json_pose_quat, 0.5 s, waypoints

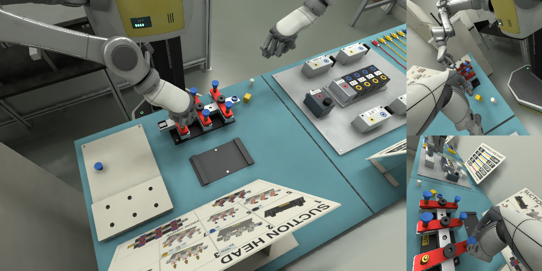R 544 11 119, -2 1 -100, 57 82 0, 7, tips 16 34 133, 17 67 135, 7 49 67, -11 47 60. L 393 354 152, 0 0 -100, -18 98 0, 28, tips 15 -20 122, 16 -82 123, 7 -47 80, -11 -43 71. Base. Camera 911 -21 642, -50 13 -86, 25 97 0
{"right": {"position": [0.544, 0.011, 0.119], "rotation": [0.009, -0.301, -0.954, -0.004], "gripper": 0.007, "thumb": [0.016, 0.034, 0.133], "index": [0.017, 0.067, 0.135], "middle": [0.007, 0.049, 0.067], "ring": [-0.011, 0.047, 0.060]}, "left": {"position": [0.393, 0.354, 0.152], "rotation": [0.000, -0.092, 0.996, 0.001], "gripper": 0.028, "thumb": [0.015, -0.020, 0.122], "index": [0.016, -0.082, 0.123], "middle": [0.007, -0.047, 0.080], "ring": [-0.011, -0.043, 0.071]}, "base": [0.000, 0.000, 0.000]}

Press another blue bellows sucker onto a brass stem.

{"right": {"position": [0.544, 0.011, 0.125], "rotation": [0.008, -0.301, -0.954, -0.001], "gripper": 0.011, "thumb": [0.016, 0.031, 0.134], "index": [0.018, 0.070, 0.135], "middle": [0.007, 0.049, 0.068]}, "left": {"rotation": [-0.003, -0.092, 0.996, -0.001], "gripper": 0.029, "thumb": [0.014, -0.019, 0.122], "index": [0.016, -0.081, 0.123]}}
